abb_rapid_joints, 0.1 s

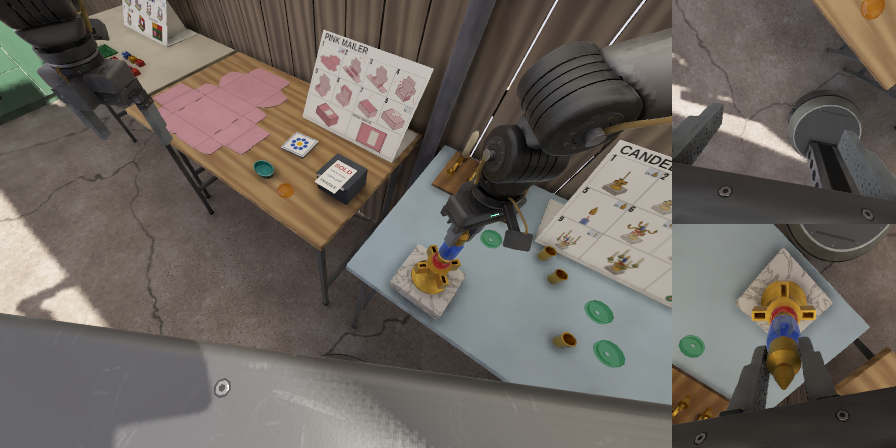R joints 114 27 -117 131 -65 7 166, 406 -193 239, 0 0 -100, -42 91 0, 28. L joints -37 134 36 108 -70 29 140, 474 421 364, 0 0 -100, 0 -100 0, 110. Torso joints 763. Base. Camera 120 8 686, 54 7 -84, 12 -99 0
T_ROB_R: MoveAbsJ [114.3,27.3,-116.8,131.3,-64.8,6.7,165.6], vmax, fine, tool0;
T_ROB_R: g_MoveTo 28.1;
T_ROB_L: MoveAbsJ [-36.6,133.7,36.5,107.6,-70.1,29.2,139.7], vmax, fine, tool0;
T_ROB_L: g_MoveTo 110.0;
Set_torso [763.4];
Set_base [0.0,0.0,0.0];

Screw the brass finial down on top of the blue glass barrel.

T_ROB_R: MoveAbsJ [114.4,27.3,-116.7,131.2,-64.8,6.9,165.6], vmax, fine, tool0;
T_ROB_R: g_MoveTo 42.2;
